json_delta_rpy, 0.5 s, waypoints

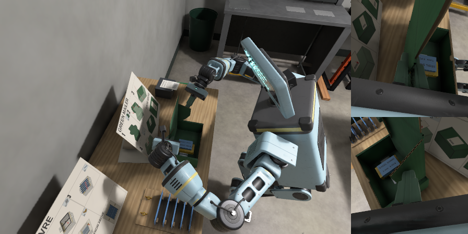R 536 123 1030, 16 78 -61, 98 -20 0, 0. L 526 334 1021, 20 -79 -57, -97 -23 -1, 6. Base. Camera 269 843 1833, 27 -59 -76, -90 -44 2

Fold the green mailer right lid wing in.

{"right": {"position": {"x": -35.8, "y": 4.6, "z": -20.0}, "rotation": {"roll": 0.0, "pitch": 0.2, "yaw": -0.4}}, "left": {"position": {"x": -24.6, "y": -6.6, "z": -5.0}, "rotation": {"roll": 4.2, "pitch": -16.8, "yaw": 0.1}, "grip": 0.00}, "base": {"forward": 0.7, "left": 0.2, "turn_left": 0.0}}
